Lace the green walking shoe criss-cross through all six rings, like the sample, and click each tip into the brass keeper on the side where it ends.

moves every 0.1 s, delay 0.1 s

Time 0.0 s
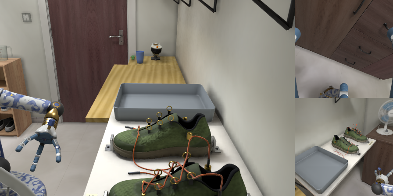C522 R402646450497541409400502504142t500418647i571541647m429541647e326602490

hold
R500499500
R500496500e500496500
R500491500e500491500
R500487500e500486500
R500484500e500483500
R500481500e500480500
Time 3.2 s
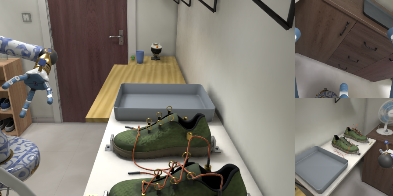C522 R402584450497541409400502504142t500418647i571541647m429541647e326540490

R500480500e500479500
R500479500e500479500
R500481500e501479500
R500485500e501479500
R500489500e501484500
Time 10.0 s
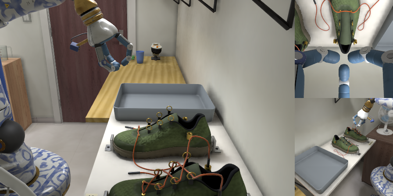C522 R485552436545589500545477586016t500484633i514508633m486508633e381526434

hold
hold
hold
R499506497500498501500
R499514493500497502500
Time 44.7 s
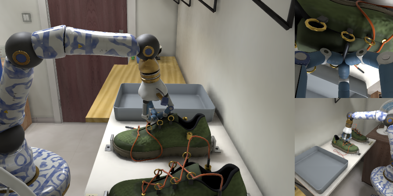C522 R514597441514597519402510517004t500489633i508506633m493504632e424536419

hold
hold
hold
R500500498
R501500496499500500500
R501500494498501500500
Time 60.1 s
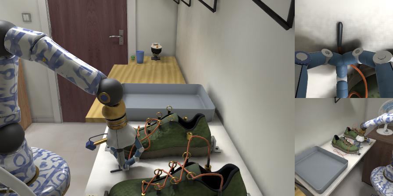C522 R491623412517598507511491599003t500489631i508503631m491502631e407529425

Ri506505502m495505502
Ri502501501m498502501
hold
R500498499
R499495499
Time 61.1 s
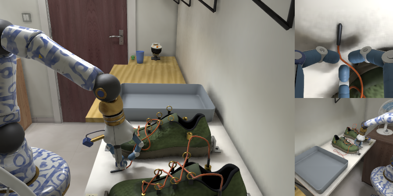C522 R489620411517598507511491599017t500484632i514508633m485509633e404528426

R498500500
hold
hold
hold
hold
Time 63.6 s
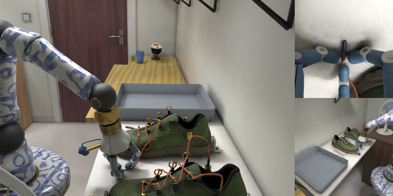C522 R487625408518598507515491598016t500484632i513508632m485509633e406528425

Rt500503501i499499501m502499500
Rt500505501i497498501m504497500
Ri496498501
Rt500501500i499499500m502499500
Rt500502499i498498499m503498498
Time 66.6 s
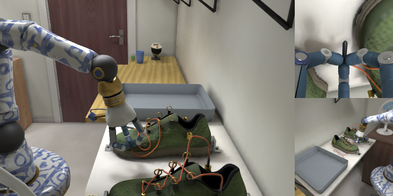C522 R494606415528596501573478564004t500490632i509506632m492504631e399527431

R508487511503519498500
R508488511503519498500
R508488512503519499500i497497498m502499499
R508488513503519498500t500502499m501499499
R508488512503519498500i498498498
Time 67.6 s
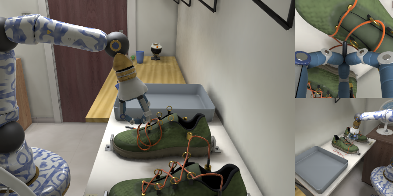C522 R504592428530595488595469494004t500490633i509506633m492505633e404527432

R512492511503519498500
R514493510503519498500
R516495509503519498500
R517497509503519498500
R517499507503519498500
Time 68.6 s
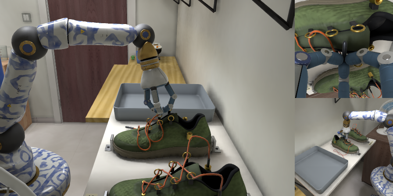C522 R519590436525594479570467437004t500490633i509506633m492505633e424534432

hold
R501500500500500500500
hold
hold
R502501500
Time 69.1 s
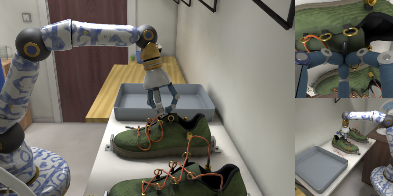C522 R521590436525594478569467436004t500490633i509506633m492505633e425534432

R505503500
R506504500
R505503501501501500500
hold
R500500500500500500500
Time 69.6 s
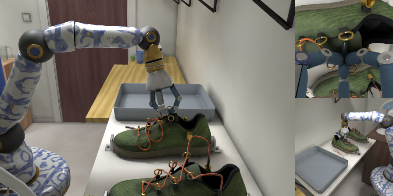C522 R523592436525595479569467435004t500490633i509506633m492505633e427535432

R500500500
hold
hold
R500500502
R501499504
R502499506500499500500
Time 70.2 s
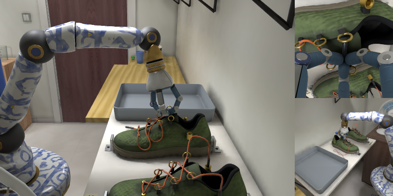C522 R523592437525594479569467435004t500490633i509506633m492505633e427535432

R502498506501498500500
R502497507501497499500
R502497507502496498500
R502497508502495498500
R502496507502495498500
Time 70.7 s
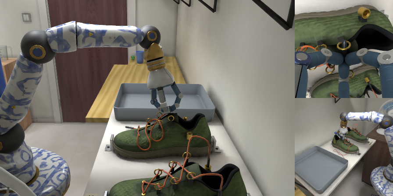C522 R524591441528594482572467439004t500490633i509506633m492505633e427535433

R501497506502495499500
R500497505502496499500
R500498503
hold
R500500501500499500500
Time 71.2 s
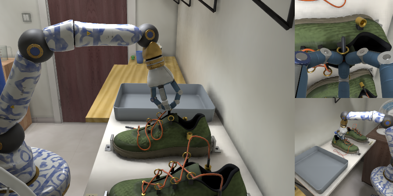C522 R525590443530594486575467442005t500489634i510506633m492505632e426535432

hold
hold
hold
R500499500
hold
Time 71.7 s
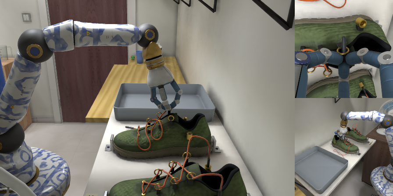C522 R525590443531594487575467443005t500489634i510506633m492505632e426535432

Rt500500499i500499499m498501500
Rt500497499i502500499m496502500
Rt500496499i504501499m495503500
Rt500496499
hold
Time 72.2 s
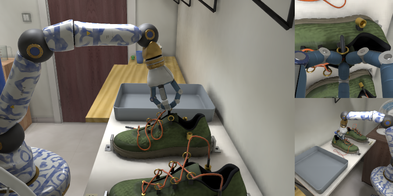C522 R525590443531594487575467443011t500486633i512507632m488507632e426535432

Rt500499500
R500498500
R500495500
R499492502e502501497
R499490503
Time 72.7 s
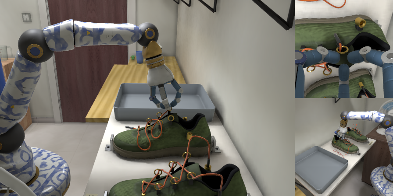C522 R525588443531594487575467443015t500485633i513507633m487508632e426535432

R499490504
R499491505
R498493505
R499495503
hold
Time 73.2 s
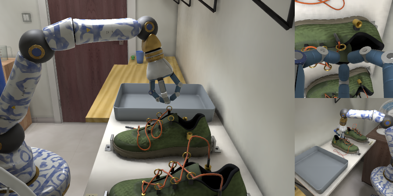C522 R524584446531594487575467443015t500485633i514507633m487508632e427535432

hold
R500500500499500501500
R500499501496497503500
R501499503493493506500
R501499506490490509500
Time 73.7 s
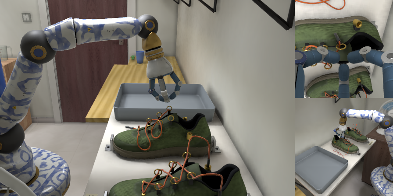C522 R524583446527595483580468449015t500485633i514507633m487508632e430537434

R501500507489489510500
R501503508488489510500
R501504508488488511500
R501506508488488511500
R501507508488489510500
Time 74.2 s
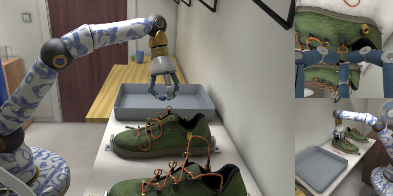C522 R524584450515594469593476472015t500485633i514507633m487508632e442545441

R500507507488489510500
R501508506488488510500
R501509506488488511500
R500509506488489511500
R500509506488489510500
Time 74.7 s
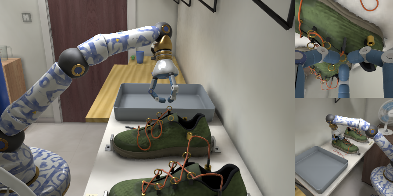C522 R524588453506587451600491497015t500485633i514507633m487508632e449554451

R500508505488489510500
R500508504488488510500
R501509504488488510500
R500510504488489510500
R500510504489489510500
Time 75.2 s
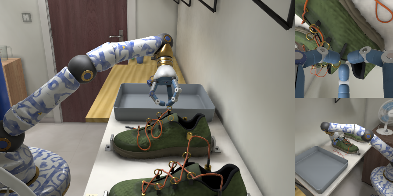C522 R524593455504573432597514520015t500485633i514507633m487508632e452560458

R500509503488488510500
R500508502488488510500
R500506501489490509500
R500504500491491508500
Re496498505
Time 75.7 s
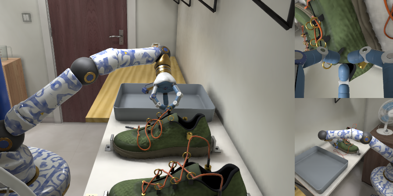C522 R524597456507560420588534533015t500485633i514507633m487508632e451562462

R499500500499498501500
hold
R500500500500500500500
R501500499
R501502496
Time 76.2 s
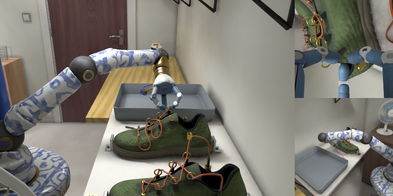C522 R524597456508558419586537535015t500485633i514507633m487508632e451561463

R500505492
R501508489
R502508488499501500500
R501508488
R501508489
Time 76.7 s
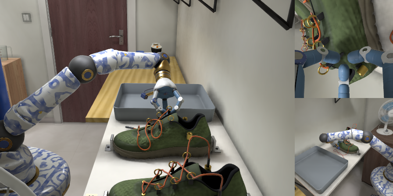C522 R525601451507557418586538534015t500485633i514507633m487508632e451559460

R500505491500500499500
R501503494
hold
R501502497
Rt500501501i498499500m502499500
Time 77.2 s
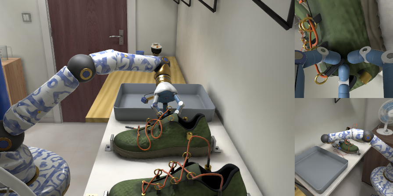C522 R525602449508557418587537534014t500485631i514507633m487508632e450558458

Rt500503501i496498500m504498500
Ri496498500
Rt500503502i496498500m504497501
Rt500503502i496498500m504497500
Rt500497502i496498500m499500500
Ri496497500
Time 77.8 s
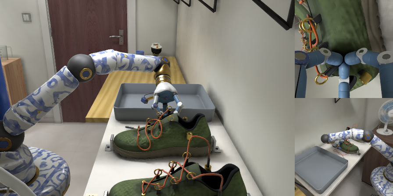C522 R525602449508557418587537534004t500490632i507504633m492506633e450558458

Rt500501500i499499499m502498498
Rt500503499i496498496m506496496
Rt500506498i494497493m509494494
Rt500506498i493496494m509494494
hold
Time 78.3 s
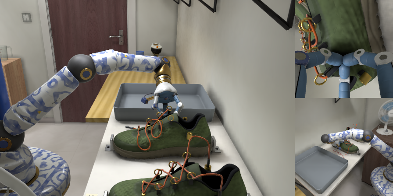C522 R525602448508557418587537534001t500490631i506503631m493506632e450558458

hold
hold
R501500499
R501498501
R500496505
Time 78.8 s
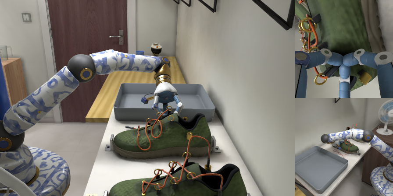C522 R525602448508557418587537534001t500490631i506503632m493506632e450559458

R499494508
R499493509
R499493508501499501500
R500497511503495503500
R501503514506491505500
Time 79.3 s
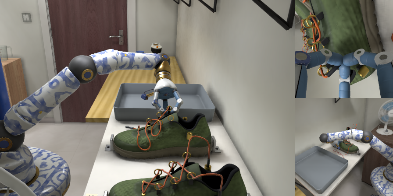C522 R525599453509559420585538537001t500490632i506503632m493506632e450559461

R503511514508488507500
R504517512509487508500
R503521511509486508500
R500522510509486508500
R496520509509486508500
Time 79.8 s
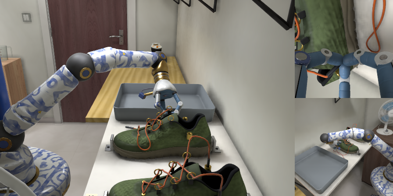C522 R527608460517571431569542559001t500490632i506503632m493506632e449556457

R492519509510486509500
R486515509510486509500
R480511507510486508500t500506496i492497494m507493494
R476506504510486508500
R475502502509486509500
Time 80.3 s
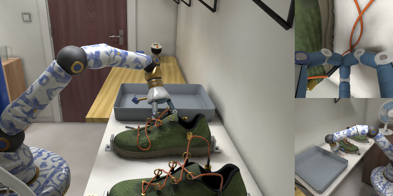C522 R518617465520585451541538583001t500490632i506503632m493506632e441546447

R475500502509486509500e482483478
R475499502509486509500
R475498500509486509500
R475499500509487509500
R475500500509487509500
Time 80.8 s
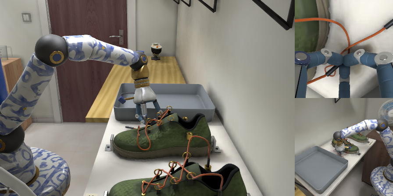C522 R504617466516594471512527595001t500490632i506503632m492505632e431537437

R475501501510486510500
R475502501510486510500
R474503500509486509500
R474504500509486509500
R474505500509486509500
